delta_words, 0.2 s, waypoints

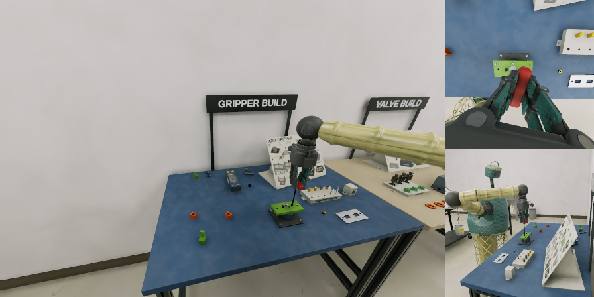R 311 370 515, 0 100 -1, 100 0 -7, 19. Base. Camera 560, 0 39 92, 100 0 0

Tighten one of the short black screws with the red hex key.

R up 1 ccw 18 tipleft 1 close 19 B500500500
